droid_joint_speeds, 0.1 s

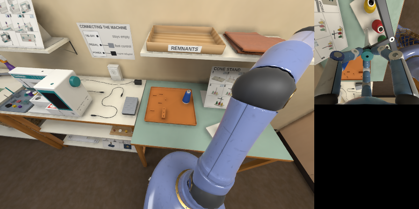R joints 4 22 -43 75 15 88 165, 444 -260 1083, 0 0 -100, -86 51 0, 22, tips 0 -18 146, 17 10 146, -16 9 146. Torso joints 449. Base. Camera 17 160 1469, 64 7 -77, 11 -99 0

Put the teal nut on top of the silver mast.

[0.02, -0.01, 0.06, -0.06, -0.05, 0.06, -0.27, 0.84, 0.000, -0.011, 0.003, 0.000, 0.000, 0.000, 0.000, 0.000, 0.000, 0.000, 0.000, 0.000, 0.00]
